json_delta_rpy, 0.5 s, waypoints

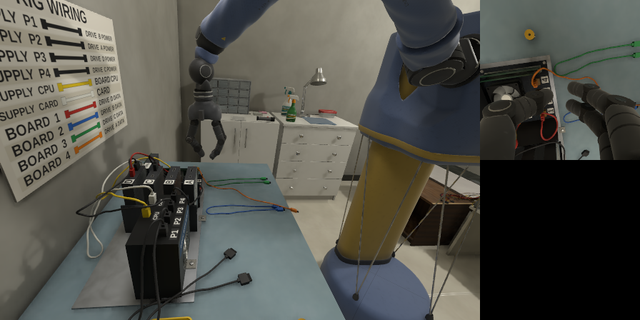R 80 -949 941, 3 8 -100, 16 98 8, 20, tips 0 -22 177, 15 21 178, -15 20 178. Base. Camera 787 -901 1231, -91 9 -41, 7 100 7

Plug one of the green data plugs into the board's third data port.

{"arm": {"position": {"x": -15.1, "y": 58.0, "z": 4.2}, "rotation": {"roll": -1.0, "pitch": 1.8, "yaw": 33.5}, "thumb": {"thumb_x": 0.0, "thumb_y": 0.1, "thumb_z": 0.1}, "index": {"index_x": 0.0, "index_y": -0.1, "index_z": 0.1}, "middle": {"middle_x": 0.0, "middle_y": -0.3, "middle_z": 0.1}}}
